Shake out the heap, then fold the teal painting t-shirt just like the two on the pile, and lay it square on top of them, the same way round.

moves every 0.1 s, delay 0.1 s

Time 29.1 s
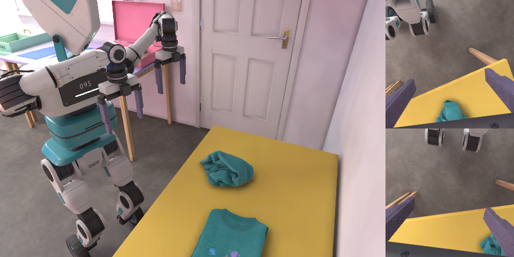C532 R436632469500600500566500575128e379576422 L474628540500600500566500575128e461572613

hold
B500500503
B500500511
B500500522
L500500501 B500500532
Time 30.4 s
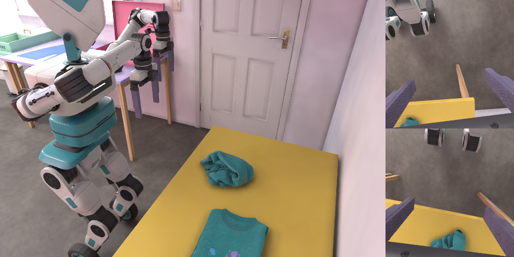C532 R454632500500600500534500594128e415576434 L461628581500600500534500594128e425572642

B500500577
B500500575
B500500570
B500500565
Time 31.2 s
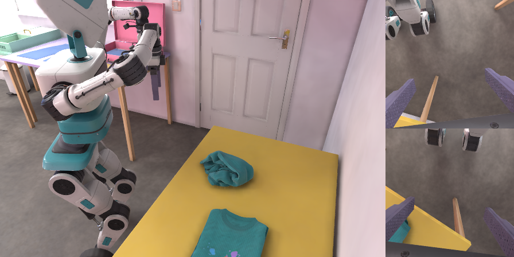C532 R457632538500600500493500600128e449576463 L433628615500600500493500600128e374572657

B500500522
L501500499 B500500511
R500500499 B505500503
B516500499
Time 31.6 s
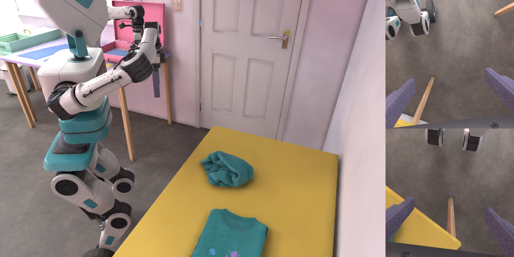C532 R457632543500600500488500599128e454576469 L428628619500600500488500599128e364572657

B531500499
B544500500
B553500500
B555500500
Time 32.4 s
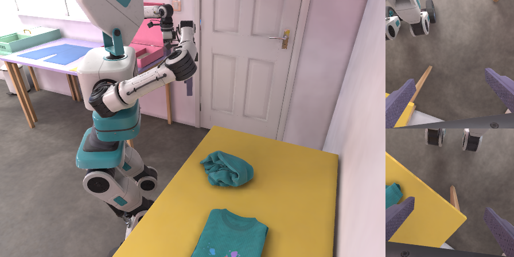C532 R494632547500600500488500599128e489577473 L465628623499600500488500599128e399572661

B506500497
B503500488
B507500475
B514499461
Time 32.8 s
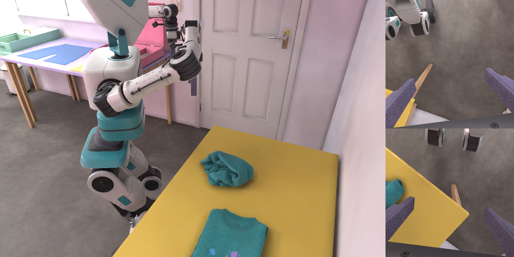C532 R497632546500600500490500600128e493577472 L471628622500600500490500600128e407572662

L503501499 B520499449
R501500498 B524499439
B526499433
B527498429
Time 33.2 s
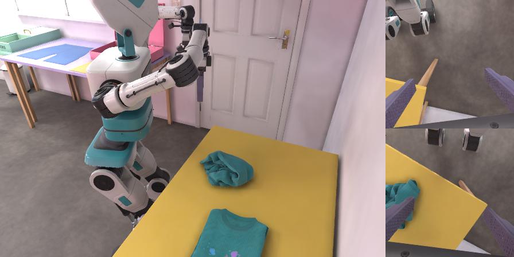C532 R507632530500600500507500600128e491576460 L494628610500600500507500600128e434572660

B527498428
B526498430
B524499436
B521499444
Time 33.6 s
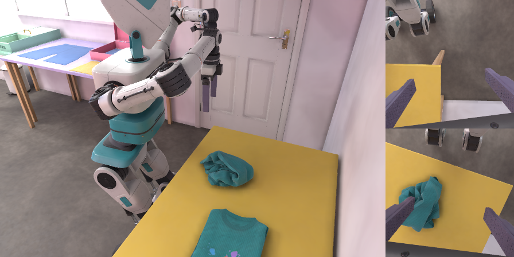C532 R516632508500600500528500596128e485577443 L520628588499600500528500596128e473571650

B517499453
B512499465
B507500479
R500500502
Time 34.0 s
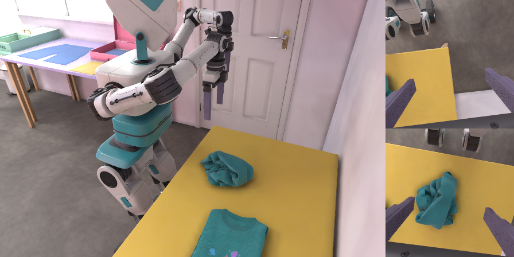C532 R519632493500600500541500591128e478577432 L533628573499600500541500591128e497571639

L499500502
hold
hold
hold
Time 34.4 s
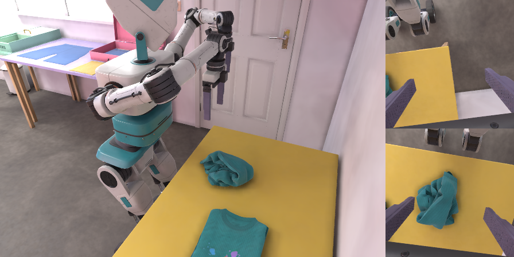C532 R519632494500600500541500591128e478577432 L533628573500600500541500591128e499572639

hold
R499500498 L499501498
R495502486499500499500 L497504488
R491505472499500498500 L495507476
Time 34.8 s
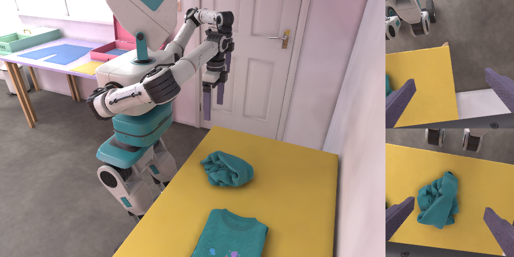C532 R518632493500600500541500591128e478577431 L533629572500600500541500591128e499572639

R490506465499500497500 L494509470
R489505465499500498500 L494510470
R489505467499500498500 L495509472
R489505467499501498500 L495509471
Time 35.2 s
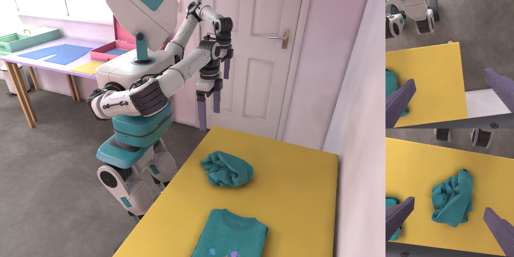C532 R514634478504600498541500591128e470579420 L531633559500600501541499591128e502563630

R489505466498501498500e475504478 L494509470
R490505466498500498500 L494509471499501500500e512490476
R490505467498500497500 L494509472e519498479
R489506467 L494510471e523504479
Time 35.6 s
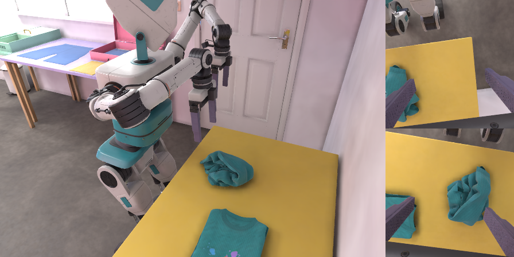C532 R510637463508600497542500591128e459582409 L528637547500600501542500591128e507556618

R489505466499500498500 L494510471e524506478
R489505466498500498500 L495509471e524507476
R490505466498500498500 L495509471e523508475
R490505467498501498500 L494510471e522510474
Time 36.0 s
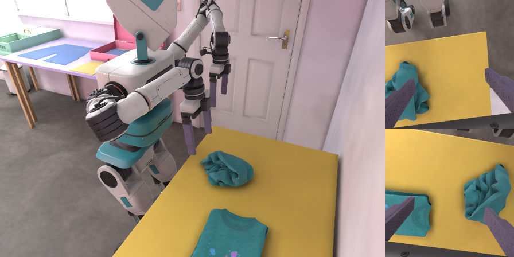C532 R505639448512599494542500591128e446587400 L526641534500600500542500591128e517558608

R489505467499501497500 L494509471e521512474
R490505468499500497500 L494509473e520513474
R492504473 L495507477e522520479
R494503480498500499500 L497506483500501500500e526531484
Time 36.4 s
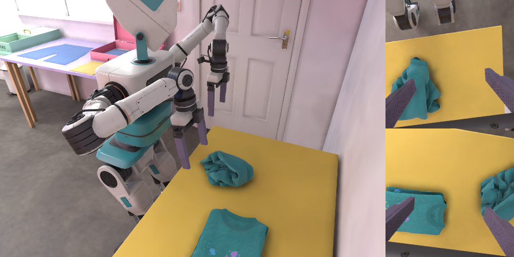C532 R501641433516598493542499591128e432592395 L524645521500600501542500591128e527562596

R495502483 L497506486e531545485
R494502481499500499500 L497504489499500500500e531555486
R492504475499501498500 L500501494e518537493
R491505473499501498500 Le505513499
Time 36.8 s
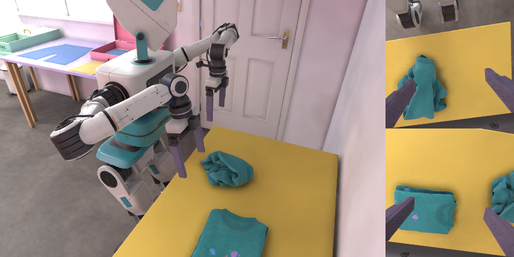C532 R498642424518598492542500591128e425595393 L523647516500600500542500591128e540581589

R494502482
hold
hold
R500500501
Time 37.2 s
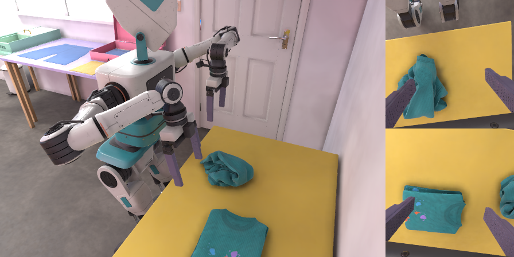C532 R496643418519598491543500590128e418598392 L523647516500600500542500591128e541584588

hold
L501500501
L503500502500500499500
L506500505501499498500
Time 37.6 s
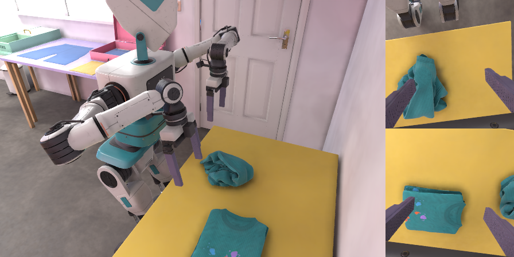C532 R496643418519598491543500590128e418598392 L523647516500600500542500591128e541584589

L509499507502499497500e497493505
L512498509502498497500e495490507
L514497511502498496500e494489510
L516496514502498495500e493488511
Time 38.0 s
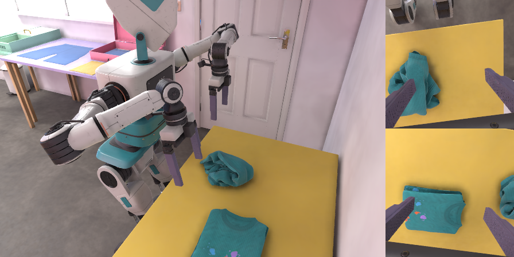C532 R496643418519598491543500590128e418598392 L527646519504600503540496592128e540581591

L519495517502497495500e492488513
L521494519503497494500e490486515
L522492522503497494500e488485515
L523491525504496494500e487486518
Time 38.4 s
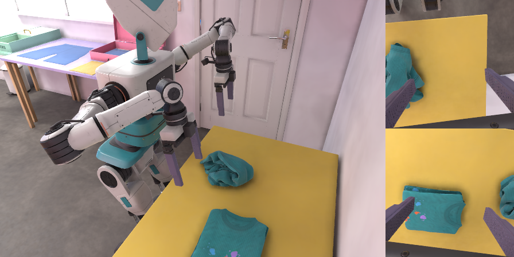C532 R496643418519598491543500590128e418598392 L536644527512599507536489593128e536576596

R500500500 L524490528504495494500e485485519
L524489531503495493500e483486521
L523487533503494493500e482487524
L522487536503494494500e480489524
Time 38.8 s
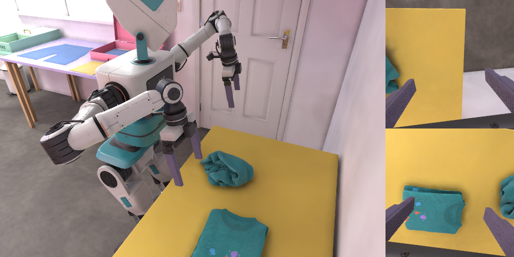C532 R496643418519598491543500590128e418598392 L546639540521597512528482594128e529570605

L520487538502494495500e478491525
L518488539502494496500e477493526
L515488540501493496500e477495526
L513489541500493497500e476499527
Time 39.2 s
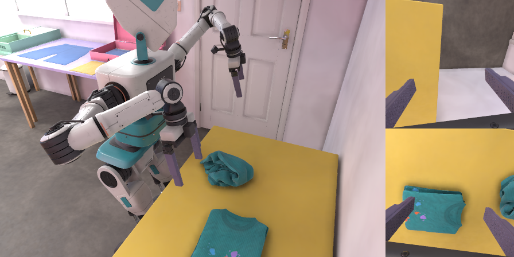C532 R496643418519598491543500590128e418598392 L555634557526595517517478596128e520566617

L510492541500494498500e476502527
L507495539499495499500e476505526
L504498537498496499500e477508526
L501501535497496500500e478512525
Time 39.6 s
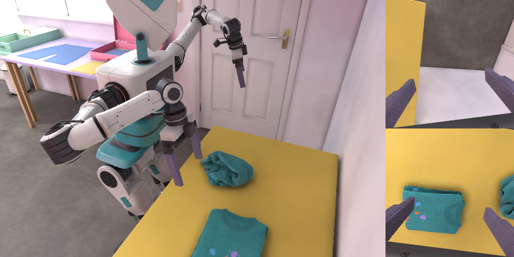C532 R496643418519598491543500590128e418598392 L558631575527595517508480598128e509568630

L499504531497497501500e480515523
L498507527496499502500e482518521
L497510522495500502500e484520520
L496513516494501503500e488523518
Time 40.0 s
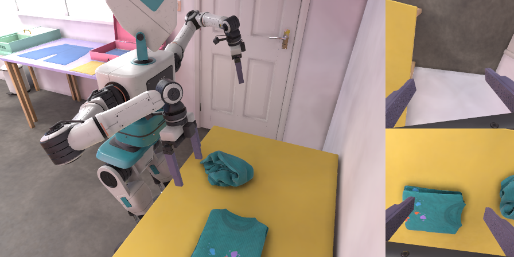C532 R496643418519598491543500590128e418598392 L558633588524596511506487599128e499575641

L495515511494503503500e491525515
L495516506494505503500e493526513
L495517500494506503500e497526510
L496518495494507503500e501525507
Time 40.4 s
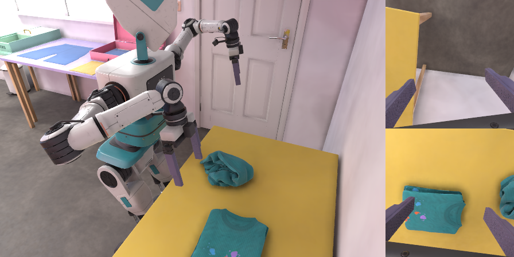C532 R496643418519598491543500590128e418598392 L555640592521598499512498599128e495587648

L496517490495509503500e504524505
L496516486495511502500e507524502
L496514483495512502500e509525501
L496512480496512501500e513523498
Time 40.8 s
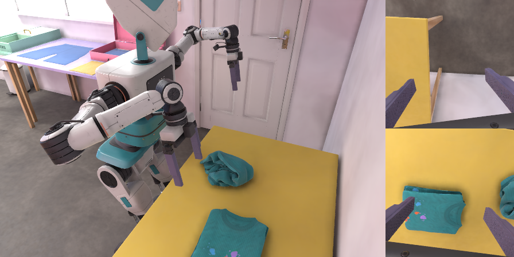C532 R496644418519598491543500590128e418598392 L554647586516598488527508596128e496598651

L496511478496513501500e514520497
L496509477497514500500e514516495
L497507477498513500500
L497506477498513499500
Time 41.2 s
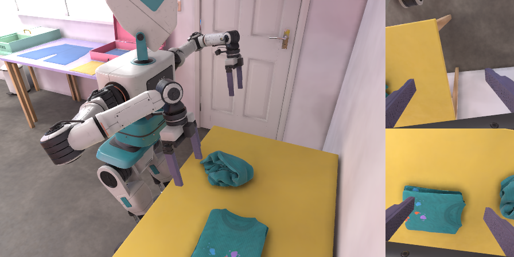C532 R496643418519598491543500590128e418598392 L552652577512597480546513588128e501607649

L496505477499514499500e515508492
Re499497501 L496503479500514498500e515504491
Re499499501 L497502481500513498500e514501491
L497501482501512498500e515501491
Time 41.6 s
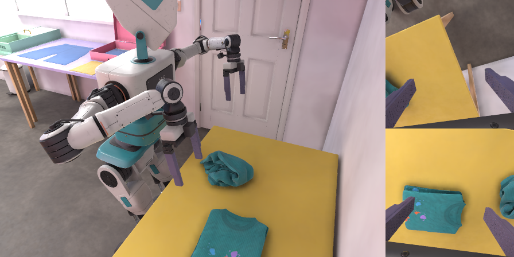C532 R496644418519598491543500590128e418597392 L551654567509597477564512576128e509611646

Re500499501 L497501484501511498500e513499491
L497501486502511498500e511498491
Re500504499 L497499488502510497500e511496492
L498499490502509497500e508495492
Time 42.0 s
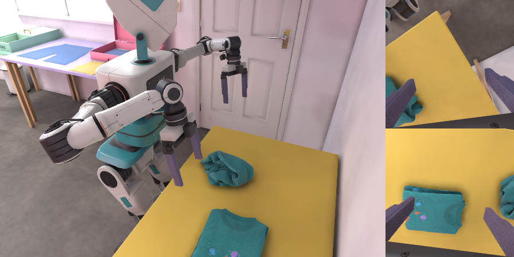C532 R496643418519598491543500590128e418597393 L550654560509597478576508564128e515611642

L499499491502508498500e508496493
L499500493502507498500e506495494
L499500494502506498500e505495496
L499499495502505498500e505497496
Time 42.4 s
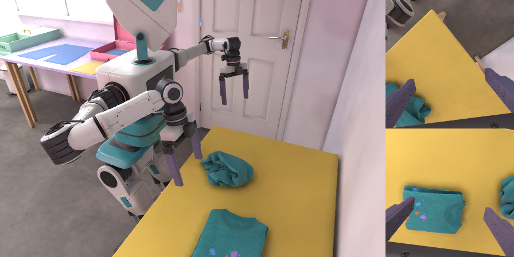C532 R496644418519598491543500590128e418598392 L549654557510598480584503555128e519608639

L499499496501504499500e504498496
L499500498501503499500e502496497
L500500499501502499500
L500500499
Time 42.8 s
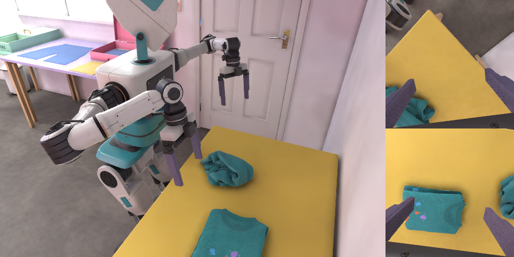C532 R496643418519598491543500590128e418598392 L549653555510598482587500550128e520607637

hold
hold
R504505518500501500500
R508510536501503501500
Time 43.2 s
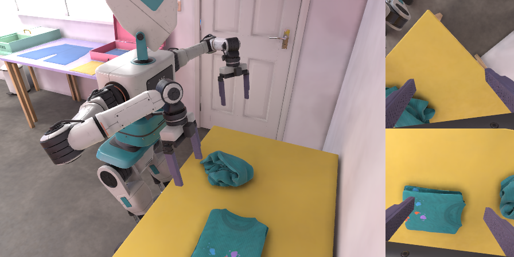C532 R496644419519598491543500590128e418598392 L549653555511598482587500550128e521606637

R509512542501503502500
R508512541501503502500
R508513540502503502500
R508513539502503502500e533491509
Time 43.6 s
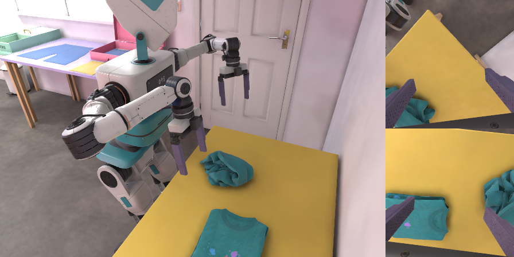C532 R500649437516598491547500588128e432595394 L549653555511598482587500550128e521606637

R507513537502503502500
R507512536502503502500
R507513534502503502500
R507513533502503502500
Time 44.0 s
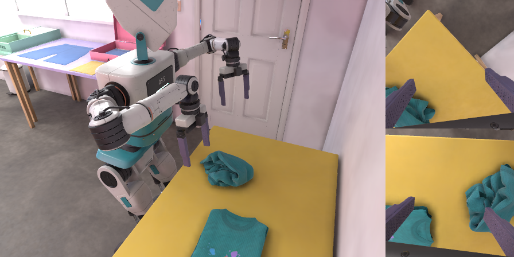C532 R503655454512599492552500586128e447592399 L549653555511598482587500550128e521607637

R507513532502503502500
R506513531502503501500
R506513529502503501500
R506514527502503502494
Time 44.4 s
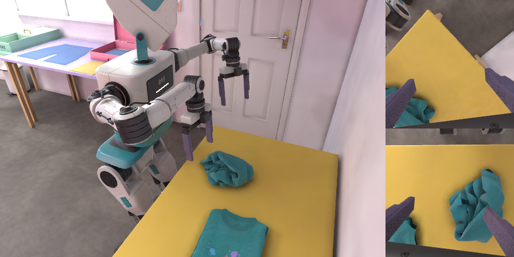C532 R505661468509599494556500583128e461593406 L549653555511598482587500550128e521607637

R506514526502502502500e522500517
R505513526501502501489e521501517
R505513525501502501500e520504517
R505514524502502502483e518508515
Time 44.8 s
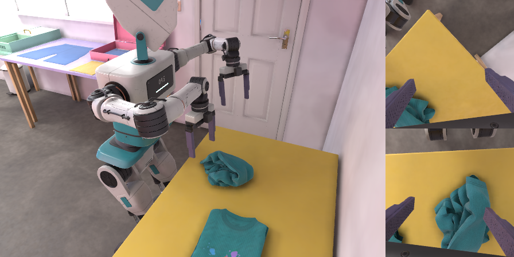C532 R508667480506600495559500581120e471594414 L549653555511598482587500550128e521606637

R505514523502502502500
R504515522502502501495
R504515521502502501500
R504515519502502502494
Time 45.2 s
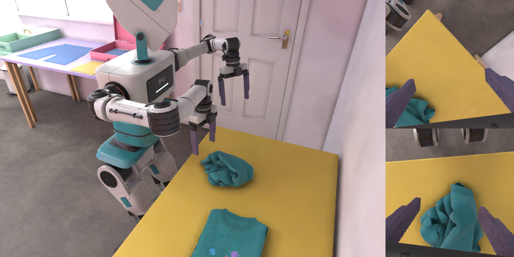C532 R510673490503600498562500579106e479597421 L549653555511598482587500550128e521606637

R504515518502502502500
R503514516501503501500
R502508510
R500502503501500500500
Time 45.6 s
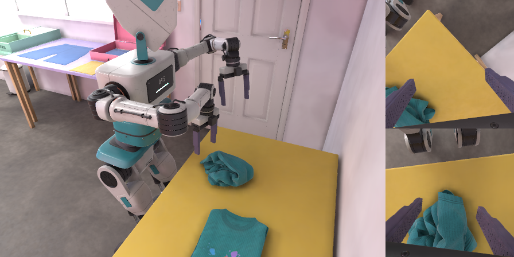C532 R511680497500600499565501576100e484602428 L549653555511598482587500550128e521607637

R500500500
hold
R500502500500500500497
R501511498500501500500
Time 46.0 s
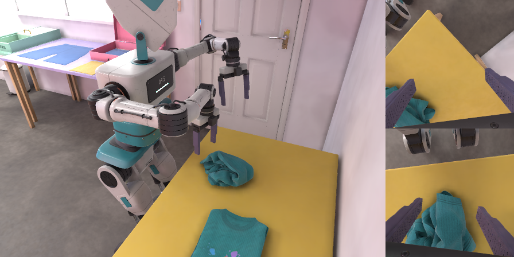C532 R511680498500600500564500576100e485602428 L549653555511598482587500550128e521607637

R502521497
R502524497500502500500
R501523498500502500493
R501520499500502499500
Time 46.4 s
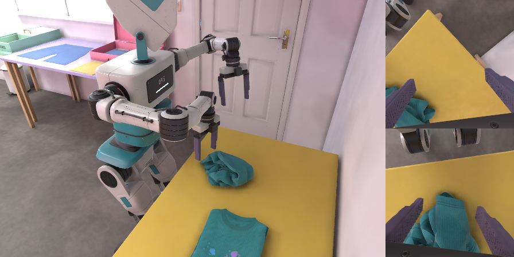C532 R512690496500600500566500575090e485608428 L549653555511598482587500550128e521607637

R501518498500502499496
R501515499
R501513499500501500500
R501510499
